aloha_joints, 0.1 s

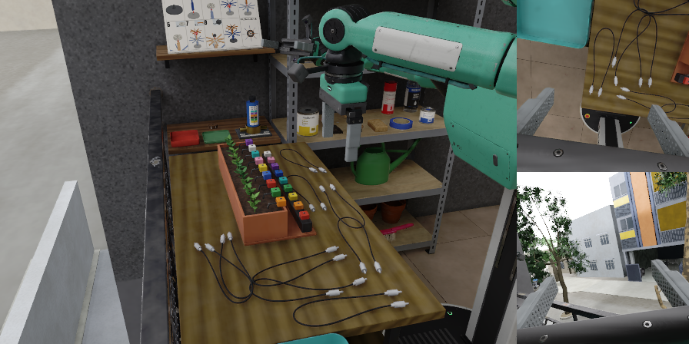R joints 47 84 -35 121 55 3 40, 589 -334 1352, 77 59 26, 61 -79 -4, 110. L joints 121 35 -102 88 -65 97 -128, 609 186 1257, 0 0 -100, 0 -100 0, 110. Torso joints 684. Base. Camera 902 882 1569, -17 -88 -45, -98 20 -2
[2.111, 0.610, -1.788, 1.535, -1.138, 1.689, -2.239, 1.00, 0.816, 1.474, -0.609, 2.116, 0.963, 0.061, 0.705, 1.00, 0.684, 0.000, 0.000, 0.000]

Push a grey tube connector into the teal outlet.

[2.113, 0.609, -1.787, 1.533, -1.137, 1.690, -2.239, 1.00, 0.829, 1.410, -0.604, 2.099, 1.108, -0.222, 1.069, 1.00, 0.684, 0.000, 0.000, 0.000]
